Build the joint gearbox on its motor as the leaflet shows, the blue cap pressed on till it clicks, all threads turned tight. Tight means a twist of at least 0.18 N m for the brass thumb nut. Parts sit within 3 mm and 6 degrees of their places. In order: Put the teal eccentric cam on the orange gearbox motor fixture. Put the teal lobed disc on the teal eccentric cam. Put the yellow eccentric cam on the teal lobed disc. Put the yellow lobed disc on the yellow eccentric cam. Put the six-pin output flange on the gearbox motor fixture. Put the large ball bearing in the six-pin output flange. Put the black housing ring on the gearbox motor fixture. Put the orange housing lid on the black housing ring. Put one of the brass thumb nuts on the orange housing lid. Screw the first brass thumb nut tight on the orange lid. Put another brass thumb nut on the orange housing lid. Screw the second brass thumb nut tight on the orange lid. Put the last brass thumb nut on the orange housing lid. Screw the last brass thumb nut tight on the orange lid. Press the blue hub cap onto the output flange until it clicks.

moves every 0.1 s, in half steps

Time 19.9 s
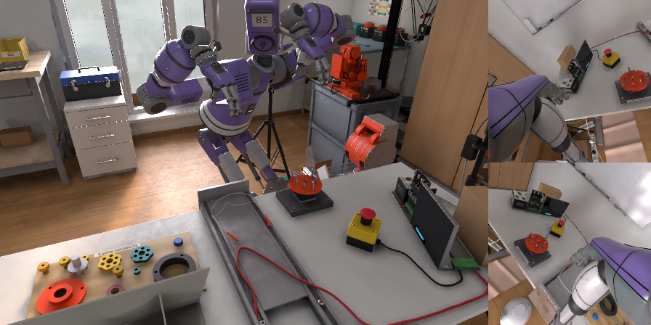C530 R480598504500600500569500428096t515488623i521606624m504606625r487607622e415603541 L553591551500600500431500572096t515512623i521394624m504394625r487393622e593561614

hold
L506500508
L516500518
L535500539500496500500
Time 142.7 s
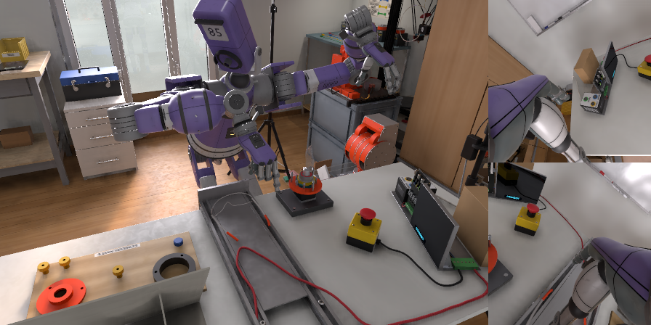C530 R505633450501600501555500417072t515488623i515606624m506544574r490540566e415593465 L602591527500600500431500573096t515512623i521394624m504394625r487393622e607595593

R398500417498550501500
R401500417500550503500
R398500414501550502500
R400500416498546501500e458506525
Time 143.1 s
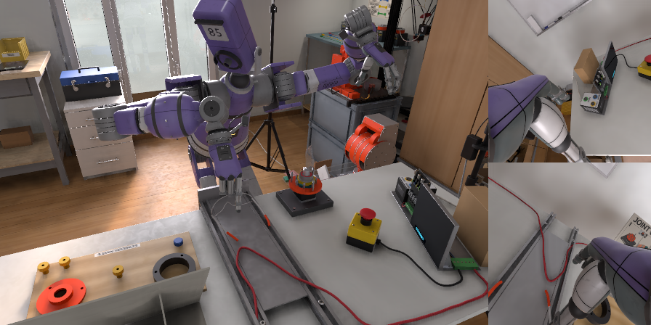C530 R483633432501600501522500402072t515488623i515606624m506544574r490540566e403595470 L602591527500600500431500573096t515512623i521394624m504394625r487393622e607595593

R400500416498542501500e464504523
R398500417498540501500e472506519
R402516419498536501500e477512516
R410538426498530501500e481516512
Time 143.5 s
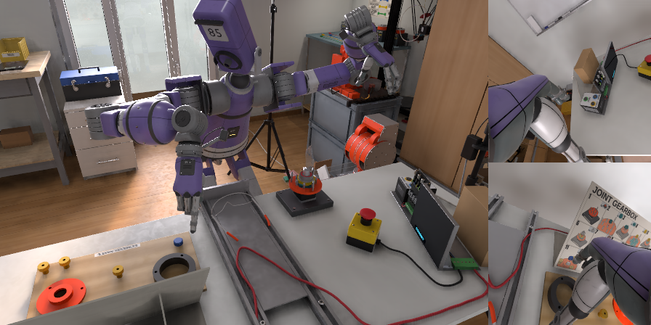C530 R462634415501600500493500400072t515488623i515606624m506544574r490540566e397597475 L602591527500600500431500573096t515512623i521394624m504394625r487393622e607595593

R428564439500522500500
R450586458
R474588477498502501500
R489578489
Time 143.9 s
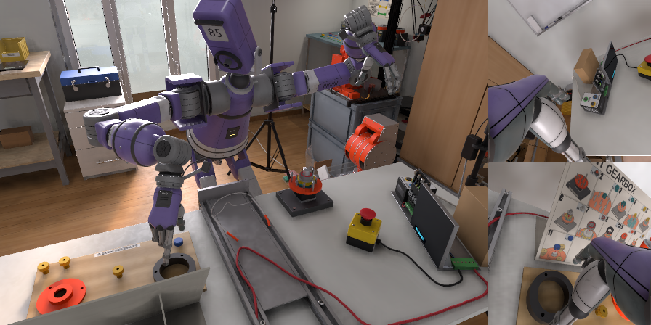C530 R450650406500600501483501401072t515488623i515606624m506544574r490540566e394602476 L602591527500600500431500573096t515512623i521394624m504394625r487393622e607595593

R498556497
R500538500
R501518502
hold
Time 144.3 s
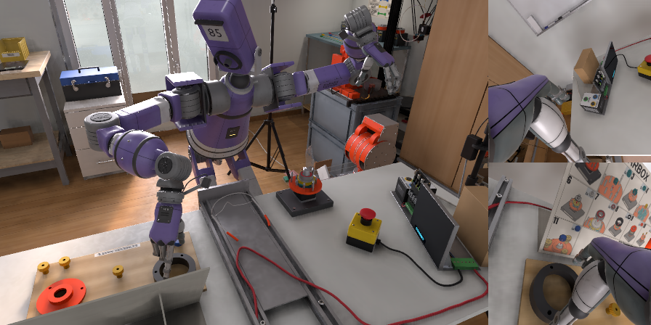C530 R450659405500600500483500401072t515488623i515606624m506544574r490540566e394605476 L602591527500600500431500573096t515512623i521394624m504394625r487393622e607595593

hold
R500500500
hold
Rt500498499i501502499m500500502
Rt501491496i502510495m499507517r500500509
Rt500483491i504516491m498534538r498514535
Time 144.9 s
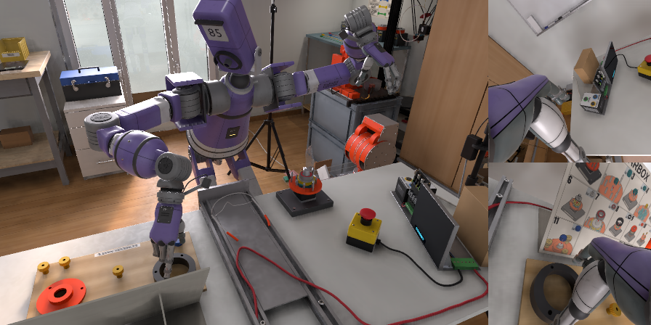C530 R450659405500600500484500401079t515483621i516608623m506546585r490540572e394605476 L602591527500600500431500573096t515512623i521394624m504394625r487393622e607595593

Rt502479486i505523484m498564536r496556547
Rt499484487m499576516r495585529
Rt499492492m500552499r500570506
Rt499497496i501504495
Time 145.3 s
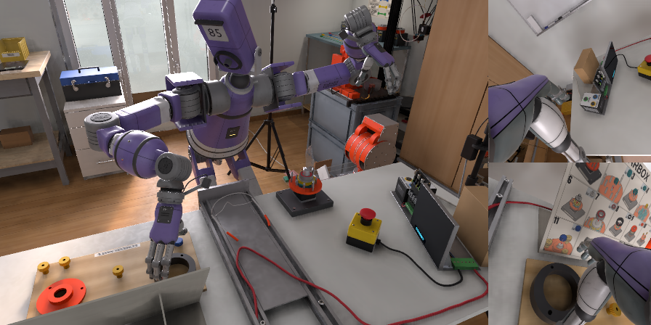C530 R450659405500600500484500401096t515464607i521629608m504624612r487621610e394605476 L602591527500600500431500573096t515512623i521394624m504394625r487393622e607595593

Rm500510496r502515492
Rt500501500i500499501m500502500r500504499
R500504497t500507506i500493506m500495505r500495505
R499508496t500512510i500488510m500488510r500489509
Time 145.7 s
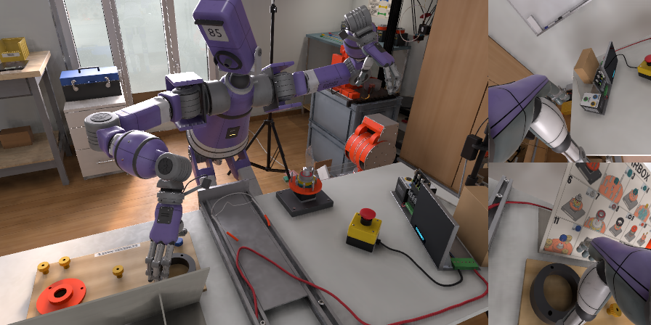C530 R450659405500600500484500401096t515467609i521626611m504625613r488624610e394605476 L602591527500600500431500573096t515512623i521394624m504394625r487393622e607595593

R499512496i500488509m500488509r500488509
R499512496t500509506i500490507m500495504r500495504
R498512494t500506503i500495503m500496502r500496503
R499510493t500504502i500497502
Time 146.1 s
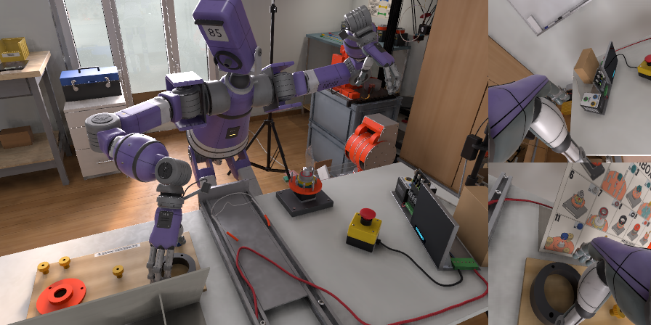C530 R450662404500600500484500401096t515479618i521614619m504616620r488616617e394606476 L602591527500600500431500573096t515512623i521394624m504394625r487393622e607595593

R499512496t500498500i500499500
R500516500t500492495i500501500
R500518500t500498499i500500501
R500518500t500504502i500501500
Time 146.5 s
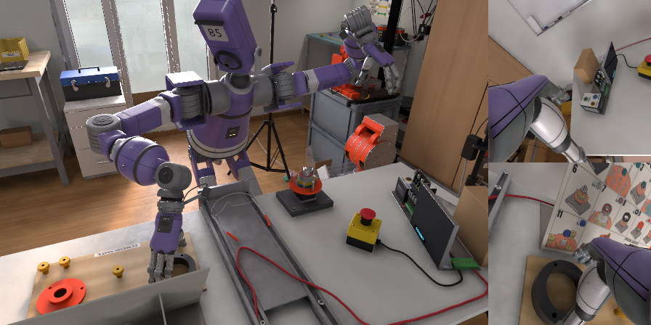C530 R450665404500600500484500401096t515475616i521615620m504614621r488614618e395607475 L602591527500600500431500573096t515512623i521394624m504394625r487393622e607595593

R500512500t500511505i500496501m500498501
R500508500t500500499i500499500m500500501
Rt500501500i500499500m500501500
Rt500503501i500497502m500499500
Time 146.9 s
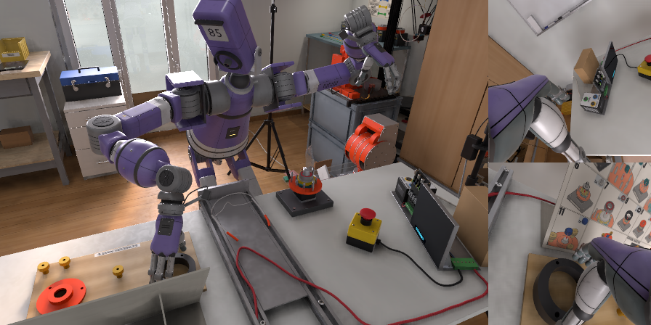C530 R450666404500600500484500401096t515480618i521612620m504614621r488614618e395608475 L602591527500600500431500573096t515512623i521394624m504394625r487393622e607595593

Rt500501501i500500501r500499500
Rt500505503i501495504m500493504r500493504
Rt500508504i500491504m500489504r500488504
Rt500511505i500486504m500489503r500488503
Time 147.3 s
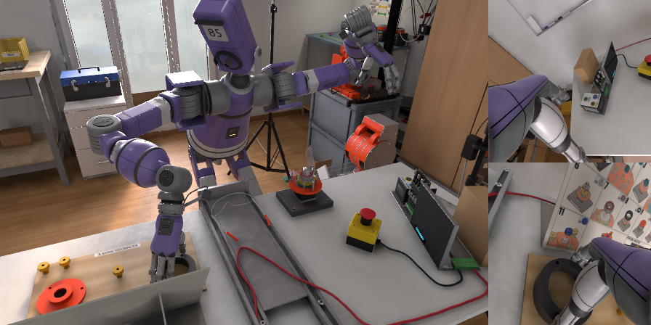C530 R450666404500600500484500401096t515487622i521605624m504605625r488605621e395608475 L602591527500600500431500573096t515512623i521394624m504394625r487393622e607595593

Rt500510503i500489502m500489501r500489501
Rt500501500i500501500m500498501r500497500
Rt500509502i500499501m500498501
Rt500517503i500495502m500496501
